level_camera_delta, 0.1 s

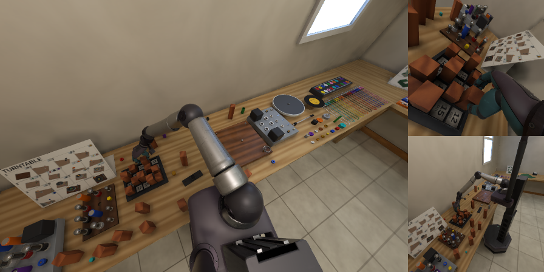R -398 826 391, 1 100 -1, -88 0 -48, 35, tips 16 20 124, 24 70 125, 6 70 125, -10 43 56, -22 42 51. Base. Camera 925, 0 82 58, 100 0 0

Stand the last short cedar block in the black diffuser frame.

R500509500500500500485t502520496i499490498m500490497r500500500l500500500
